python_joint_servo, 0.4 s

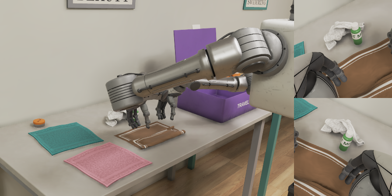R joints 40 31 -56 101 34 -76 71, 621 -66 83, -25 21 -94, 97 0 -26, 54, tips 13 16 134, 25 86 135, 7 86 135, -12 87 131. L joints 52 43 -74 104 42 -64 82, 621 94 82, -26 -20 -94, -97 1 26, 54, tips 13 -16 134, 25 -86 135, 7 -87 135, -12 -87 132. Torso joints 826. Base. Camera -357 1099 667, 66 -69 -31, -71 -71 7
right.servo_j([0.703, 0.545, -0.971, 1.765, 0.602, -1.334, 1.245])
right.gripper.move(0.054)
right.move_thumb(0.013, 0.016, 0.134)
right.move_index(0.025, 0.086, 0.135)
right.move_middle(0.007, 0.086, 0.135)
right.move_ring(-0.012, 0.087, 0.131)
left.servo_j([0.902, 0.743, -1.285, 1.806, 0.731, -1.111, 1.439])
left.gripper.move(0.054)
left.move_thumb(0.013, -0.016, 0.134)
left.move_index(0.025, -0.086, 0.135)
left.move_middle(0.007, -0.087, 0.135)
left.move_ring(-0.012, -0.087, 0.132)
torso.move(0.826)
base.move(0.000, 0.000, 0.000)

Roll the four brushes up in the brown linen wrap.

right.servo_j([0.582, 0.544, -1.000, 1.872, 0.355, -1.257, 1.332])
right.gripper.move(0.062)
right.move_thumb(0.012, 0.010, 0.134)
right.move_index(0.025, 0.091, 0.135)
right.move_middle(0.007, 0.092, 0.135)
right.move_ring(-0.012, 0.092, 0.131)
left.servo_j([0.767, 0.749, -1.278, 1.912, 0.427, -1.085, 1.576])
left.gripper.move(0.063)
left.move_thumb(0.012, -0.010, 0.134)
left.move_index(0.025, -0.092, 0.135)
left.move_middle(0.007, -0.092, 0.135)
left.move_ring(-0.012, -0.092, 0.132)
